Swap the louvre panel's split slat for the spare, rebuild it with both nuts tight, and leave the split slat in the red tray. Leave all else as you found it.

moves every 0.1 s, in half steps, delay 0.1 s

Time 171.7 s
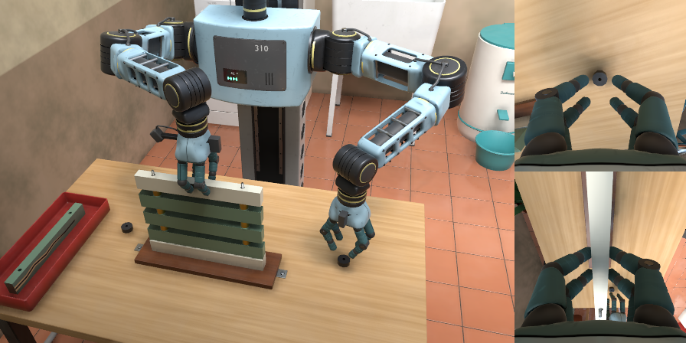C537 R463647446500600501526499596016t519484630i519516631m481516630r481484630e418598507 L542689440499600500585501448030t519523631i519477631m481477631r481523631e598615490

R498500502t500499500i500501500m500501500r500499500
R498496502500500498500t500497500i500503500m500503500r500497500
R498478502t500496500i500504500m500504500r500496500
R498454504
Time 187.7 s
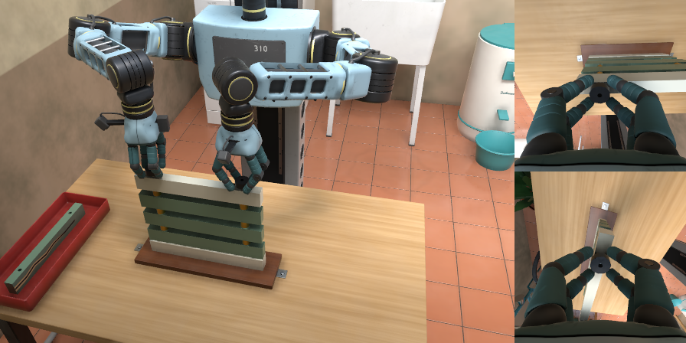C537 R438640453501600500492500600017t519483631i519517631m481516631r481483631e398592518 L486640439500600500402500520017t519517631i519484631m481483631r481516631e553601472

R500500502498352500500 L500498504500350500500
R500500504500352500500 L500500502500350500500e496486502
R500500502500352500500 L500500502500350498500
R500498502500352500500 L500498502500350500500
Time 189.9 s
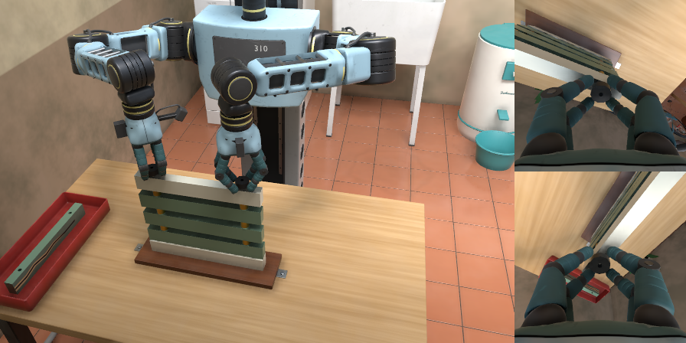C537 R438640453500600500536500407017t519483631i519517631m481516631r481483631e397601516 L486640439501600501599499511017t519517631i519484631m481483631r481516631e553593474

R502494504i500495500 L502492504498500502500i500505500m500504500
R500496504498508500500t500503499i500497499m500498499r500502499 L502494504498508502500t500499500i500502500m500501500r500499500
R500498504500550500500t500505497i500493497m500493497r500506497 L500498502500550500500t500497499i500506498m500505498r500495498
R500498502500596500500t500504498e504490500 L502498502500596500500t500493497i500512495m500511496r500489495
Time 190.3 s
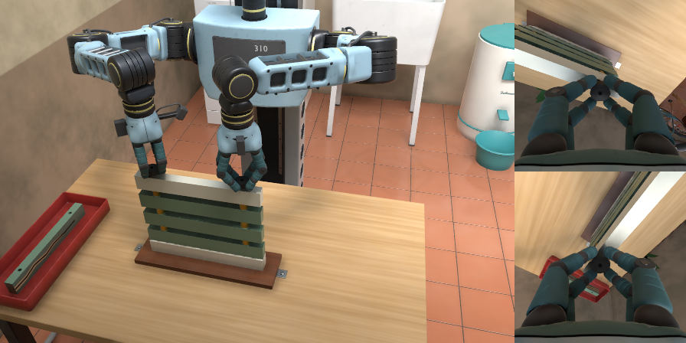C537 R438639453500600499535499406007t519489631i519512631m481513631r481488631e397600516 L486639439500600500599500510008t519512631i519488631m481487631r481513631e554593474

R500498502500632500500r500505499 L500500502500632500500t500492497i500514494m500513495r500487495
R502498502500644500500t500502500i500496499m500494498r500504499 L502500502500644500500t500493497
R502498504500648500500t500503499i500496498m500494498r500505498 L502498502500648500500
R500498504500648500500t500504498i500494497m500493497r500507497 L502498502500650500500r500491496
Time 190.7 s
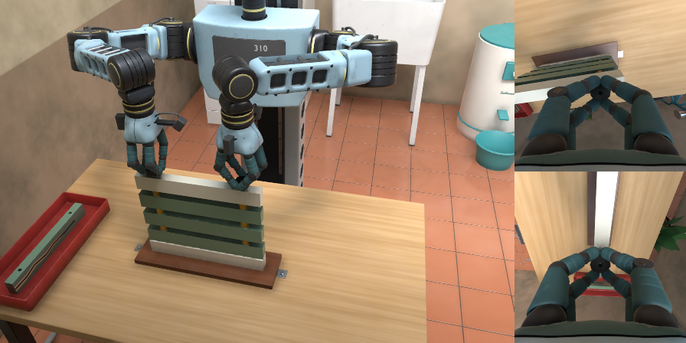C537 R438639453500600500460500408000t519492630i519508629m481509630r481492629e398599517 L486639439500600500579500438000t519507629i519493630m481493629r481507629e554595473

R500498504498648500500t500505498i500493497m500491497r500508497 L502498502500650500500
R500498502498650500500i500492497e502486504 L502498502500650500500
R502498502498650500500m500491496r500508497 L502498502500650500500
R502498504500650500500r500507497 L502498502498650500500
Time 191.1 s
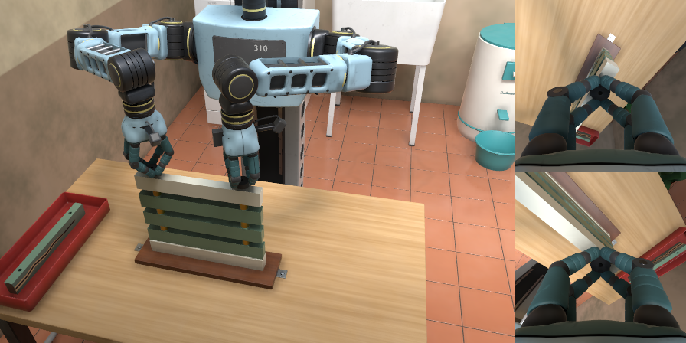C537 R438639453500600500407500462000t519493629i519507629m481508629r481493629e397597517 L486639439500600501512501401000t519507629i519493630m481493629r481507629e554597473

R502498504500648500500t499503499i500494498m500494498r500505498 L502500502498650500500
R502498504500648500500t499502500i500496499m500496499r500503499 L502498502500650500500
R502498504498648500500t499501499i500498499m500498499r500502499 L502498502500650500500r500492497
R502498504498648500500t499500500i500499500m500498500r500501500 L502498502500650500500i500509496
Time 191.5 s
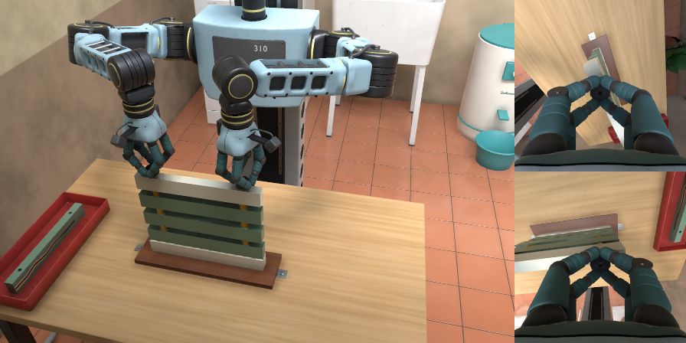C537 R438639453500600500418500557000t519492630i519507630m481508630r481493629e398595518 L486639439500600500423500436000t519507629i519493630m481493629r481507629e553599472

R502498504500648500500m500499500r500501500e506482503 L502500502500650502500
R502498504500650500500t500500501i500501500r500500501 L502500502500650500500t499497499m500507497
R502498502500650500500m500501500r500499500 L500500502500650500500
R502500502500650500500t500499500 L500500502500650500500i500508497m500506498r500493497
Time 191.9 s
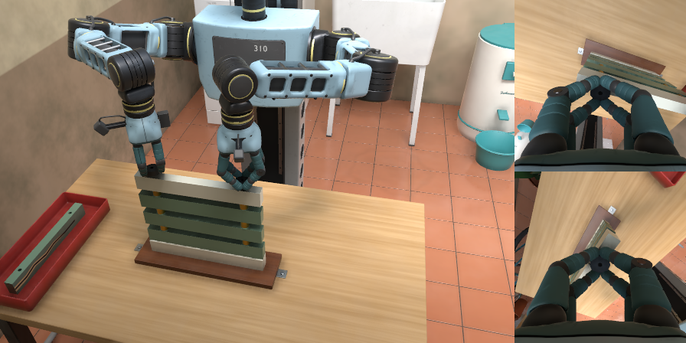C537 R438639453500600500481500598000t519491630i519507630m481508630r481492630e398593518 L486639439500600500400500509000t519507629i519493630m481493629r481507630e553601472

R502500502500648500500 L500500502500650502500e498500500
R502500502498648500500i500501501 L500500502500650502500t500497499i500507497m500505498r500494497
R500500502498648500500r500500501 L502500502500650500500t500498500i500506498r500495498
R500498502500648498500t500501500i500499500m500498500r500501500 L502500502500650500500t500499500i500505498m500503499r500496498
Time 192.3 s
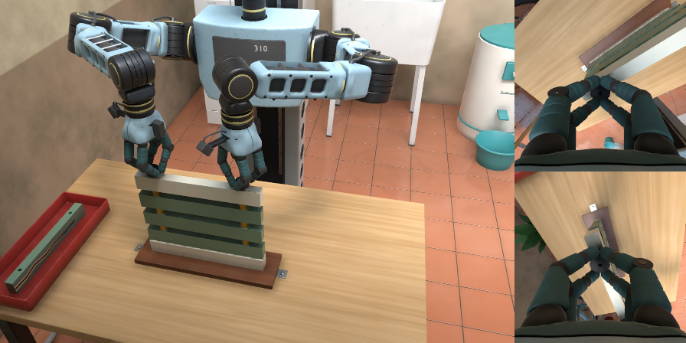C537 R438639453499600500564501577000t519491630i519507630m481509630r481491630e399590519 L486639439500600500444500583000t519507629i519493630m481493629r481507630e553601472

R500498502500650498500t500502499i500498499m500497499r500503499 L500500502500650500500i500504498r500497499
R500500502500650500500e510480503 L500500502500648500500t499500500i500503499m500501500r500498499
R502500504500650500500t500501500i500499500m500498500r500501500 L500500502500648500500t499501500i500501499m500500501
R500500504500640500500i500501500m500499500 L500500502500642500500i500501500m500499501r500499500
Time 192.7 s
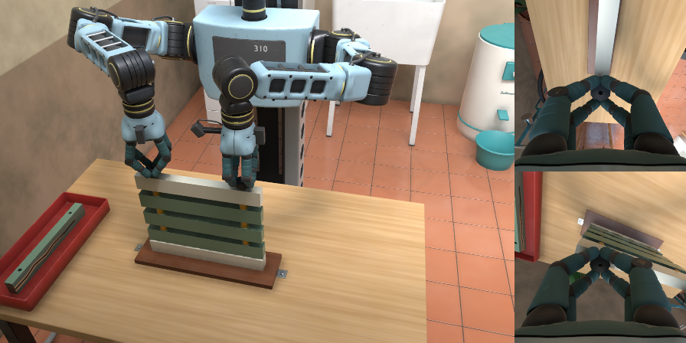C537 R438639453500600500600500498000t519491630i519507630m481508630r481492630e400588520 L486639439500600500530500596000t519507630i519492630m481493629r481508630e553602472

R500498504500600500500 L502500502500602500500t500501501i500501500
Rt499500500m500500499r500499500 Li500501500m500499500r500500501
Rt500499500i500501500 Lr500499500
Li500500499
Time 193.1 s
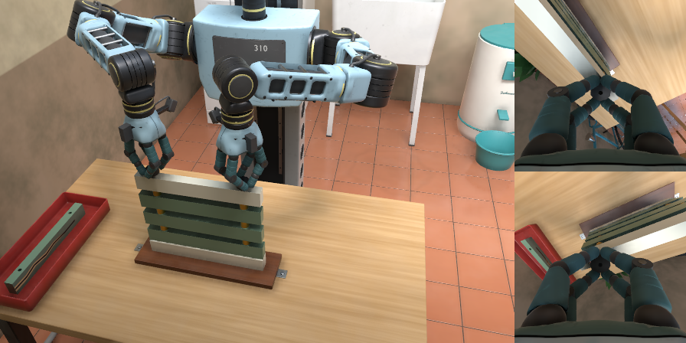C537 R438639453500600500579500438000t519492630i519508630m481509631r481492630e401585520 L486639439500600500581500558000t519508630i519492630m481493630r481508630e553603471

L502500502500500500500r500500499
Rm500499500 Lt499501500i500499500
Rt500501500i500499500m500498500r500501500 Lm500499501r500501500
R502498502500500498500t500499500i500501500m500501500r500498500 Lt499503501i500498501m500497501r500502501
R502498502502500498500t500495501i500505501m500504501r500495501 L500500502498500498500t500506501i500495501m500494501r500505501
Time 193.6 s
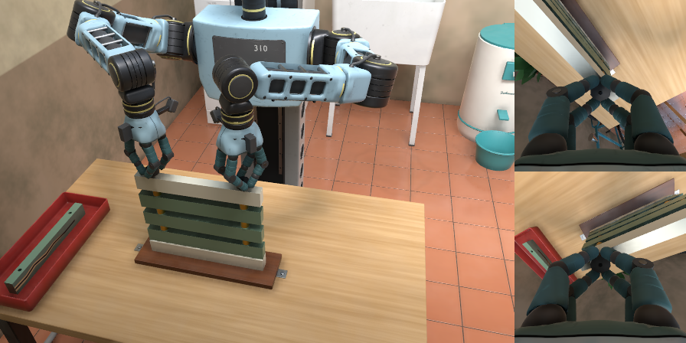C537 R438639453500600500578500437001t519491630i519508630m481509630r481492630e401585520 L486639439500600500582500557001t519508630i519491630m481492630r481509630e553603471

Rt500493501i500508501m500507501r500492501 Lt500508501i500493501m500492501r500507501
R502498504498492500500i500508501m500507501r500492501 L502498502500492500500i500493501m500492501r500507501
R502498504498450502500i500507501m500506501r500493501 L502498504502450502500t500505500
R500500504498402502500i500503501m500503500 L502498504500404502500t500502500i500498500
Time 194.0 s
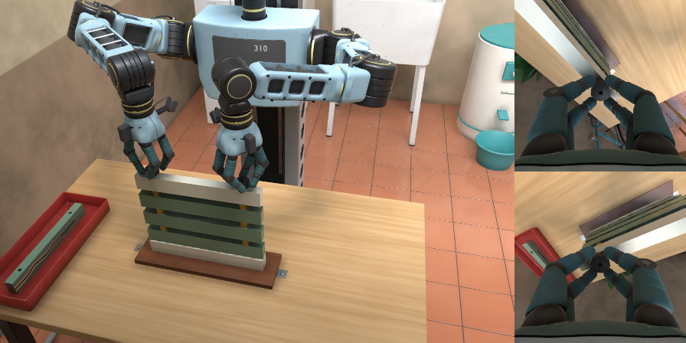C537 R438639453500600500578500438013t519485631i519514631m481514631r481486631e401585520 L486639439501600499582500558013t519515631i519485631m481486631r481514631e553603472

R500500502500368502500i500501500m500501500r500499500 L500500504500368500500m500499500r500501500
R500502502500356500500 L500500502500356500500
R500500502500352500500r500501500 L500500502500352500500t500499500
R500500502500352500500 L500498502498350500500
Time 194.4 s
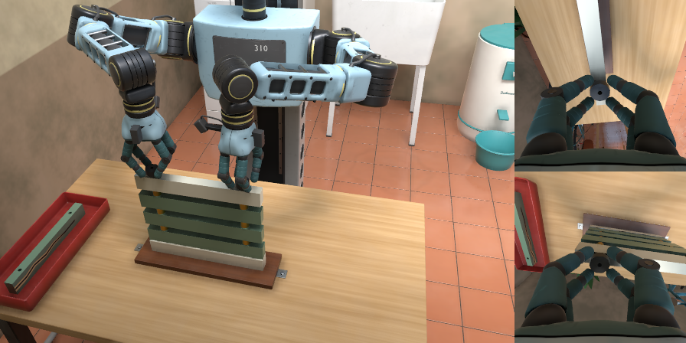C537 R438639453500600500600500499016t519484631i519517631m481517631r481483631e400588520 L486639439500600500529500596017t519517631i519484631m481483631r481516631e553603472

R500498502500352500500e499514494 L500498502498350500500
R500498502500352502500 L500498502498350500500e498490502
R500498502500352502500 L502500502500350500500
R500500502500352500500 L502500502500350500500
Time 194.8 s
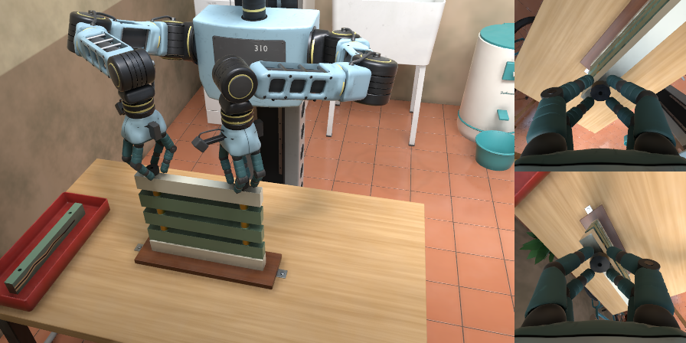C537 R438639453500600500555500583016t519484631i519516631m481517631r481483631e399591519 L486639439500600500435500576016t519516631i519484631m481483631r481516631e553601472

R500500502500352500500 L502500502500350500500
R500500502500350500500 L500498502500350500500
R500500504500350500500 L500498504500350500500
R500498504500350500500 L500498504500350500500
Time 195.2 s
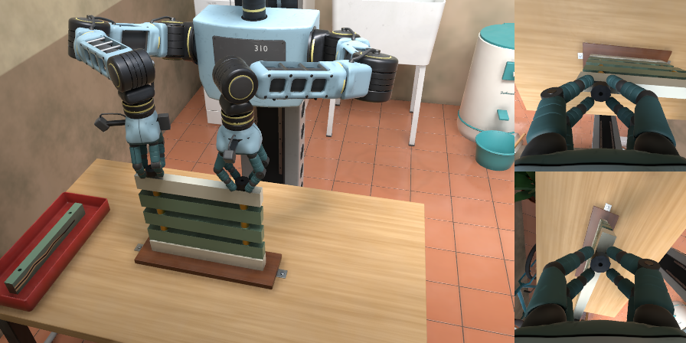C537 R438640453500600500470500596016t519484631i519516631m481517631r481483631e398594518 L486639439500600500400500497016t519516631i519484631m481483631r481516631e553600472

R502498504500352500500 L500500504498352500500e498488502
R502498502500352500500 L500500502500352500500
R500500502500352502500e504506496 L500498502500350500500
R500500502500352500500 L502498502500350500500
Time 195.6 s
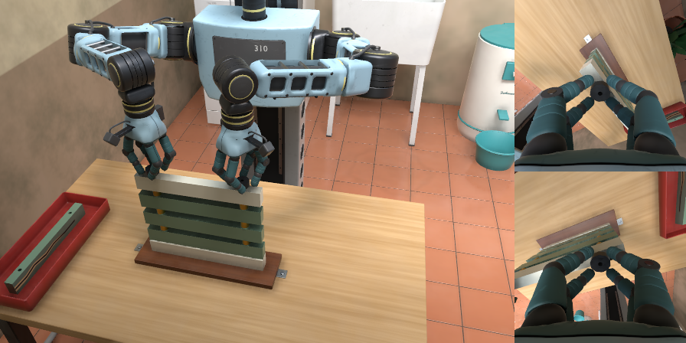C537 R438639453500600500412500548016t519484631i519516631m481517631r481483631e398596517 L486640439500600500430500428016t519516631i519484631m481483631r481516631e554599472

R500498502500350500500 L500498502500350500500
R500498502500350500500 L502498502500350500500
R500498502500352500500 L500498502500350500500
R500500504500352500500 L500500502500350500500
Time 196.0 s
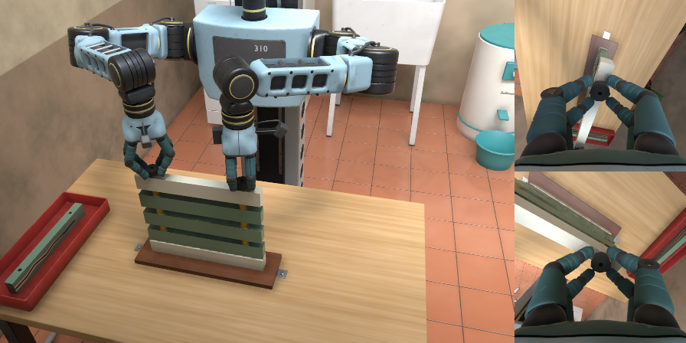C537 R438639453500600500408500462016t519484631i519516631m481517631r481483631e398597517 L486639439500600500513500401016t519516631i519484631m481483631r481516631e554597473

R502500504500352500500 L500500502500352500500
R500500502500350500500 L500500504500352500500e496484504
R500500502500352500500 L500498504500350500500
R500498502500360500500 L502498504500358500500
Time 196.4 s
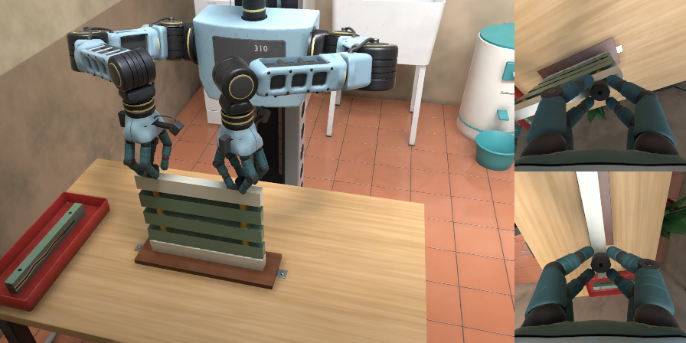C537 R438640453500600499471499404016t519484631i519516631m481517631r481483631e397599516 L486640439500600500585500447016t519516631i519484631m481483631r481516631e554595473

R500498502500400500500 L502498502500400500500
L502498502500448500500
hold
hold
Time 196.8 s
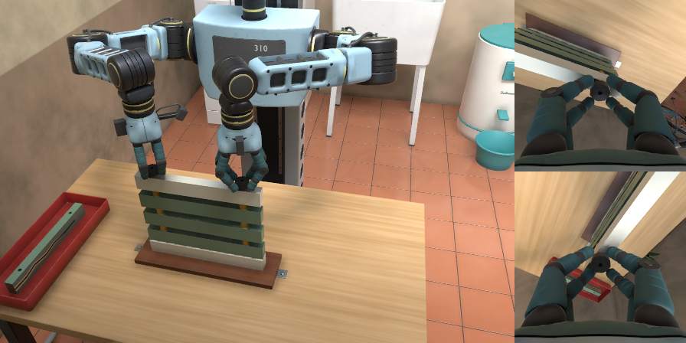C537 R438639453500600499535499406016t519484631i519516631m481517631r481483631e397601516 L486639439500600500600500510016t519516631i519484631m481483631r481516631e554593474

hold
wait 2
Rt500505500i500495500m500494500r500505500 L500500502500500502500t500495500i500505500m500505500r500495500
R500500502500500502500
Rr500505500 Lt500495500i500505500m500505500r500495500
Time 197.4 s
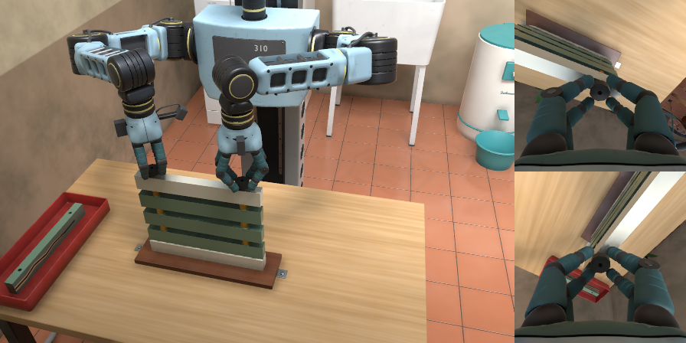C537 R438639453500600500536500407015t519485631i519516631m481516631r481484631e397601516 L486639439500600500599500511015t519515631i519484631m481484631r481516631e554593474

R500500502500508500500t500503499i500497499m500496499r500503499 L500500502500508500500t500498499i500504499m500504499r500496499
R500498504500548500500t500505497i500493497m500492496r500507497e502492502 L500500502500550500500t500495498i500509497m500508497r500492497
R500500504500596500500t500507497i500491496m500490495r500509496 L500500502500596500500t500496498i500507497m500506497r500493497
R500498502500630500500i500492497m500491496 L500498502500632500500i500507497m500505498
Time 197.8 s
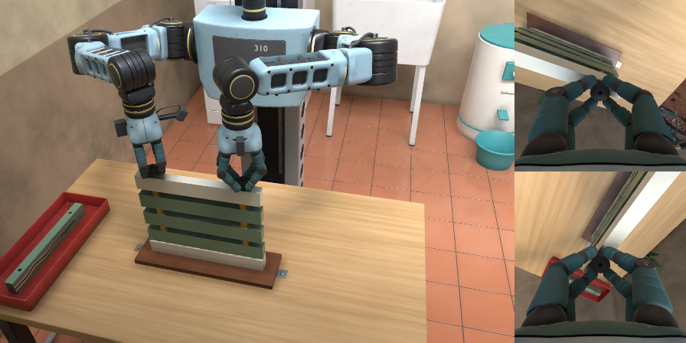C537 R438640453500600500529500404005t519490631i519511630m481511631r481489630e397600516 L486640439500600500600500503006t519510630i519488631m481490630r481511631e554594474

R500498502498644500500t500505498i500493497m500492496r500507497 L502498502498644500500t500497499i500506498m500504499r500495498
R500498504498648500500t499505498i500492497m500491497r500508497 L502498502498648500500t499497499i500507497m500505498r500494498
R500498504498648500500 L502498502498650500500t499496499i500508497m500506498r500493497
R500498502500648500500e504488502 L500498502500650500500t499496499i500509496m500507497r500492497
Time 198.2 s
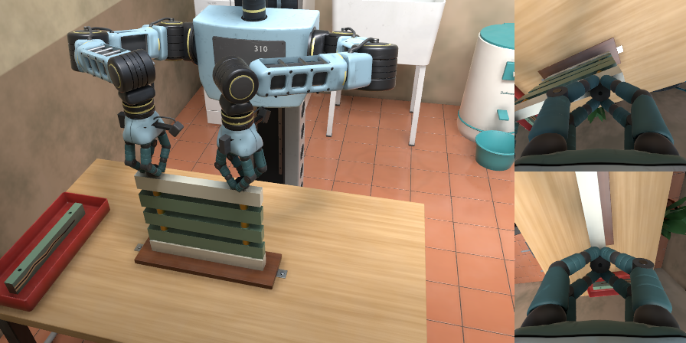C537 R438640453499600500451500413000t519493629i519507629m481507629r481493629e397599517 L486640439499600500571500430000t519507629i519491630m481493629r481508630e554596473

R500498502500648500500i500493497 L500498502500650500500r500493497
R500498504498650500500t500503499i500495498m500494497r500505498 L500498502500650500500t500498499i500506497m500505498r500495498
R500498504498650500500t500502499i500497498m500495498r500504498 L500498502498650500500t500499500i500504499m500503499r500497499
R500498504498648500500t500501500i500498499m500497499r500502499 L500498502498650500500t500501500i500503499m500501500r500499500
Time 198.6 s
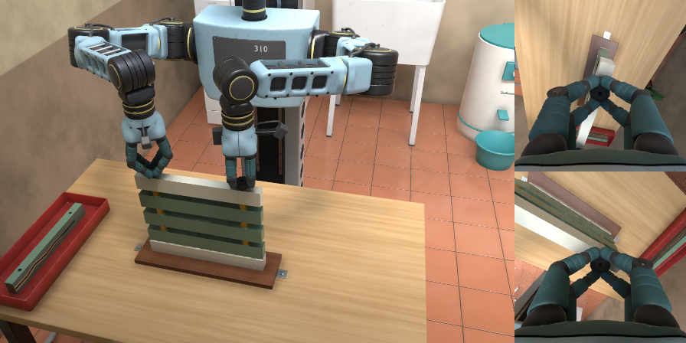C537 R438640453500600500401500483000t519493629i519507629m481507630r481493629e398597517 L486640439500600501490501400000t519507630i519492630m481493629r481507630e554598473

R500498504500648500500t500501500i500499499m500498499r500501499 L502498502498650500500i500502500e498504498
R500498502500648500500i500499500r500501500 L502498502500650500500t500501500i500502499m500501500r500499500
R502498502500648500500t500501500m500499500 L502498502500650500500t500501501i500501500m500500501r500501500
R502498502498648500500t499500500i500500501r500501500e506484501 L502500502500650500500
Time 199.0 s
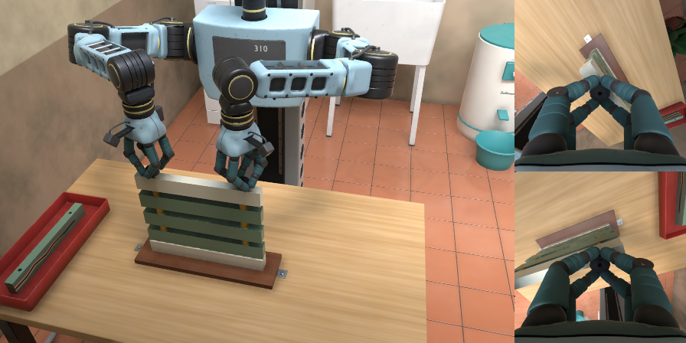C537 R438640453500600500424500565000t519492630i519507629m481507630r481492630e398595517 L486640439500600500416500445000t519508630i519491631m481492630r481508630e554599472

R502498502498650500500i500501500 L500500502498650502500t499501501m500499500
R500500502500650500500t499499500i500501500m500499500r500500501 L500500502498650502500i500501500
R500500502500650500500i500501500m500501500 L500500502500650502500
R500500502500648500500r500499500 L500500502500650500500t500501500
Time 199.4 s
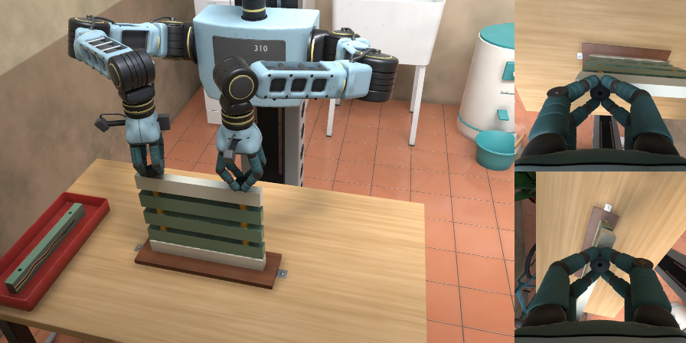C537 R438640453500600500514500599000t519491630i519508630m481508630r481492630e398592518 L486640439499600500409499541001t519508631i519491631m481492630r481509630e554601472

R500500502500648500500 L500500502500650500500
R500500504500648500500i500502501e508482503 L500500502498650500500
R500500502500648500500i500501500m500499500 L500500502498650500500i500500499
R500498502500648500500t500501500i500499500m500497500r500502500 L500500502500650500500
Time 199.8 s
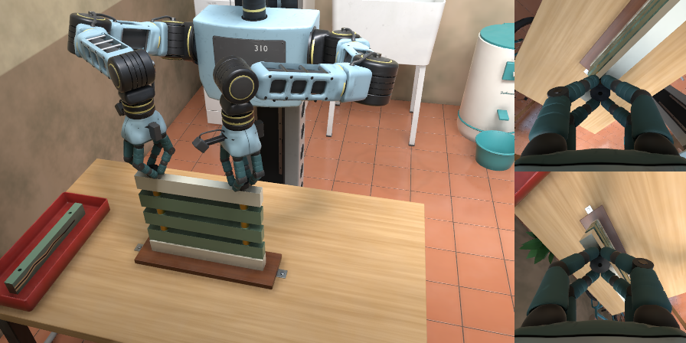C537 R438640453500600500579500561001t519491630i519508630m481509630r481492630e399590519 L486640439499600500464500593002t519509631i519491631m481492630r481509630e553603472

R500498502500650500500t500502499i500497499m500496499r500504499 L500500502500650500500
R500500502500650500500t500503499m500496498 L500498502500650500500
R500500504500640500500t500502499i500498499m500497498r500502499 L500498502498642500500
R500500504500600500500t500501500i500499500m500498499r500501500 L500500502500600500500
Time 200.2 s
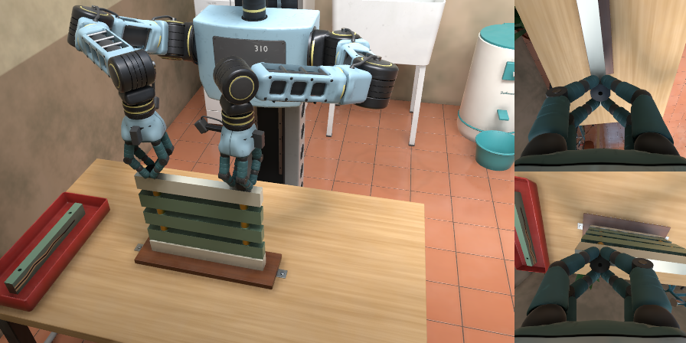C537 R438640453500600500594500467000t519492630i519508630m481508630r481492630e400587520 L486640439499600500559500581002t519509631i519491630m481492630r481509630e553604471

Ri500501500m500499500r500500499 L500500502500554500500
Rt500499500m500499500r500499500
Rt500499500i500501500
Rm500499500
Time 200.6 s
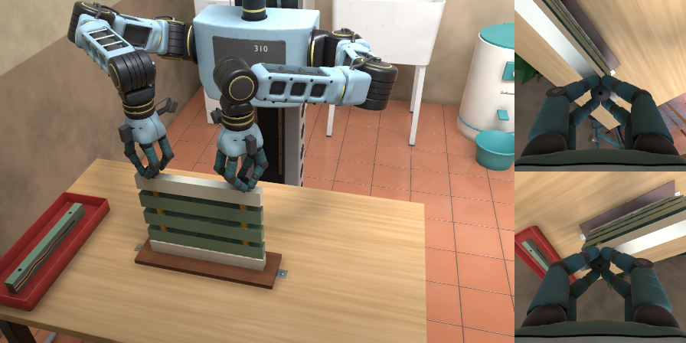C537 R438640453500600500579500438000t519492630i519508630m481508630r481492630e401586520 L486640439500600500583500556002t519509631i519491630m481492630r481509630e553604471

Rm500501500r500499501
Rt500498501i500502501m500502500r500497501 L500498502498500498500t500502501i500498501m500497501r500502501
R500498504502500498500t500495501i500505501m500505501r500494501 Lt500505501i500495501m500494501r500505501
R500498504500500500500t500493501i500507501m500507501r500492501 Lt499507500i500493501m500492501r500507501
R500498502498492500500i500507501m500507501r500492501 L502498502500492502500t499507500m500492501
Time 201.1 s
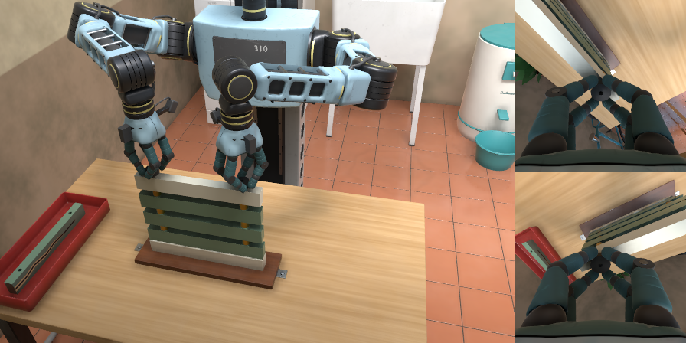C537 R438640453500600501578500438006t519488631i519510630m481511631r481489630e401586520 L486640439500600500583500556007t519511631i519488631m481489630r481511631e553604471

R502498502498450502500i500506500m500506500 L502498504502450502500t499505500e502494502
R502500502500402500500i500503500m500503500r500498500 L502500504502402502500m500498500
R502500502500368500500i500501500m500501500 L500500502500368500500t501500500
R498500502500356500500e497516492 L500500500500354500500t500499500
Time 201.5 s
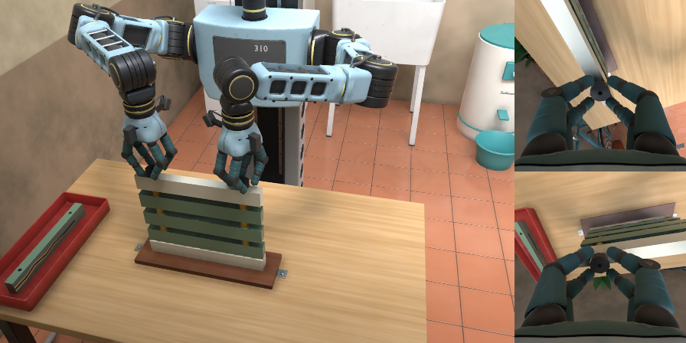C537 R438640453500600500595500468017t519484631i519517631m481517631r481483631e400587520 L486640440500600501559500581017t518517631i519484631m481484631r481516631e553603471

R500500502500352500500 L500498502500352500500
R500498502500352500500 L502498504500350500500
R502498504500352500500 L502498504500350500500
R500500504500352500500 L500500502500350500500
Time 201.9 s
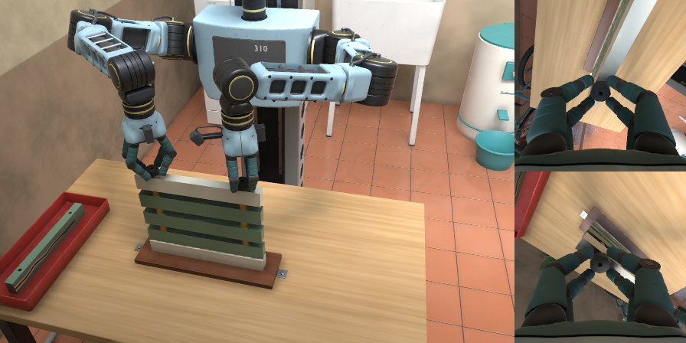C537 R438640453500600500579500561017t519484631i519517631m481517631r481484631e399590519 L486640439500600500464500593016t518516631i519484631m481484631r481516631e553602472

R500500502500352500500 L500500502500350500500
R500500502500352502500 L500500502500350500500
R500498502500352500500e501510494 L502498502500350500500e498488502
R500500502500352500500 L502498502500350500500
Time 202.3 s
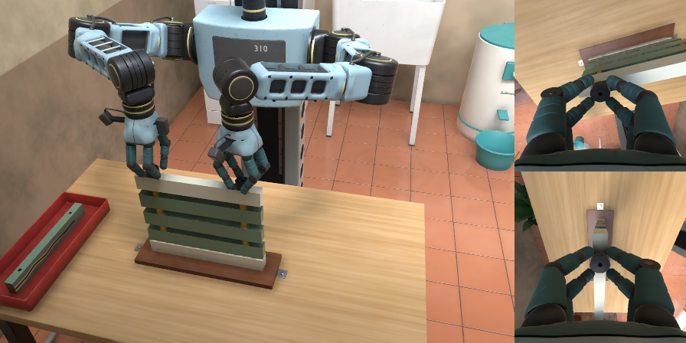C537 R438640453500600500514500599017t519484631i519517631m481517631r481484631e398593518 L486640439500600500409500541016t518516631i519484631m481484631r481516631e553602472

R500498504500352500500 L500498504500350500500
R500498504500352500500 L500498504500350500500
R500500502500350500500 L500500502500350500500
R500500502500350500500 L500498502500350500500
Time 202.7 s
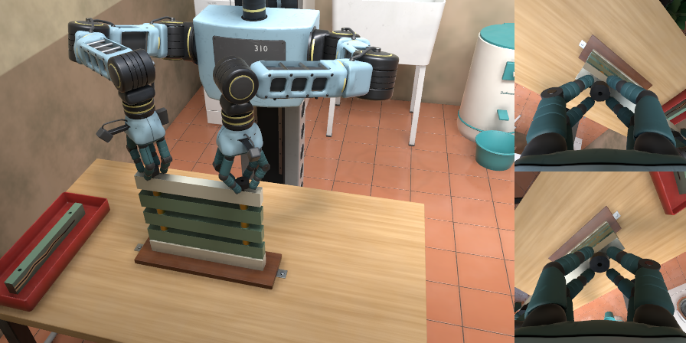C537 R438640453500600500432500573017t519484631i519517631m481517631r481484631e398595518 L486640439500600500411500454016t518516631i519484631m481484631r481516631e554600472

R502500502500352500500 L500498502500350500500
R500498502500352500500 L500498502502352500500
R500498502500352500500e502506496 L500500502502352500500e496488504
R500498502500352500500 L500500502500350500500
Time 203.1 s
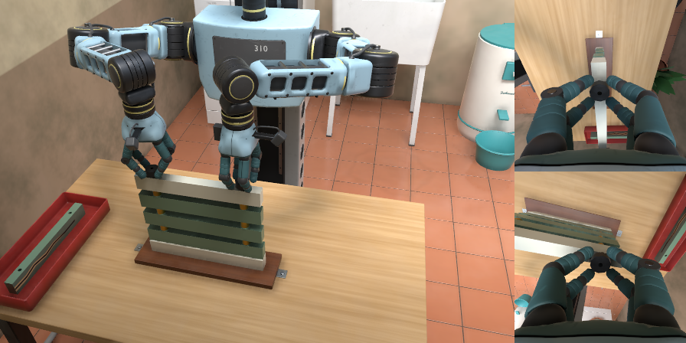C537 R438640453500600500400500494017t519484631i519517631m481517631r481484631e398597517 L486640439500600500479500402016t518516631i519484631m481484631r481516631e554599473

R500500504500352500500 L502498504500350500500
R502500504500350500500 L502498504500350500500
R500500502500350500500 L502500502500350500500
R500498502500352500500 L500500502502350500500
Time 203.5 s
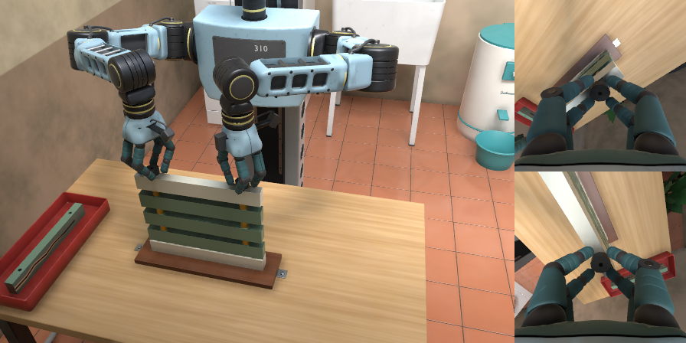C537 R438640453500600500442499419017t519484631i519517631m481517631r481484631e397598517 L486640439500600500563500422016t518516631i519484631m481484631r481516631e554596473

R500498502502352500500 L500498502502350500500
R500498502502360500500 L500498502500358500500
R500498502500400500500 L500498502500400500500
R502500502500448500500 L502498502500448500500
